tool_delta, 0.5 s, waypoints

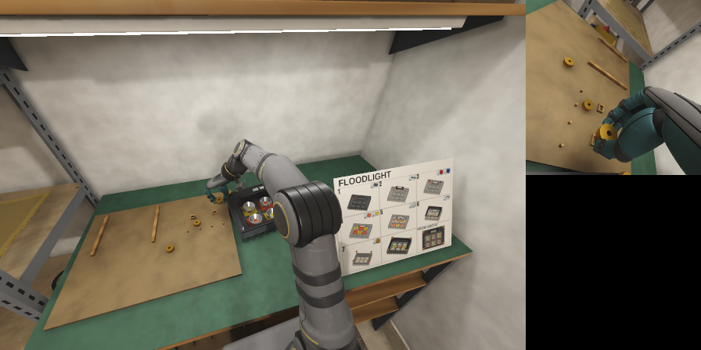R -152 500 496, 0 100 0, -100 -1 8, 18, tips 13 21 105, 18 51 105, 4 52 105. Base. Camera 620, 0 62 79, 100 0 0

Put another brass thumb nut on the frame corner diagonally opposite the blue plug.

R567410514501501479485t501511498i499493498m500497499 B500500500
